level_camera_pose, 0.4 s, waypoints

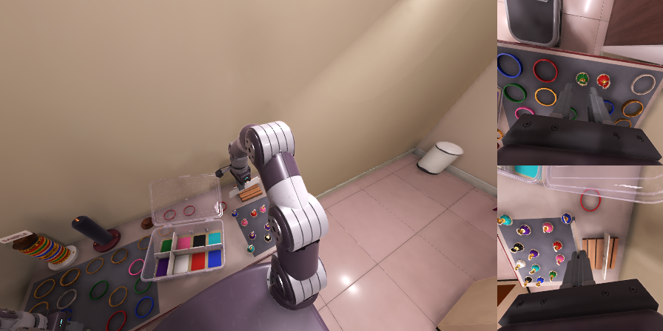R -36 611 486, 1 100 2, -57 -1 82, 2. L -519 688 2, 1 100 -1, -91 1 -42, 31. Base. Camera 1615, 0 70 72, 100 0 0
R491653371501600502443499582002 L370672251501600499409501458031 B500500500

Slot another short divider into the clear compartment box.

R479653337500600500421500561000 L370672250
